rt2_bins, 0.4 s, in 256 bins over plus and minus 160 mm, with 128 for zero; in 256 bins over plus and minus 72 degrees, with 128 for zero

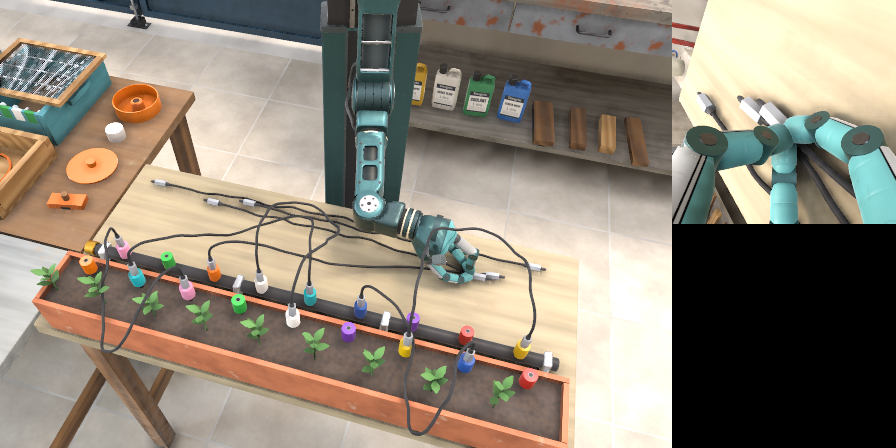R 450 193 18, 26 71 -65, -23 -61 -76, 0, tips 0 -1 146, 7 4 150, -8 4 150. Base. Camera 1106 -78 982, -63 0 -78, 0 100 0

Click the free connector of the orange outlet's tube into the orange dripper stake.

0 128 128 128 128 128 128 163 128 128 128 128 128 128 128 128 128 128 128 128
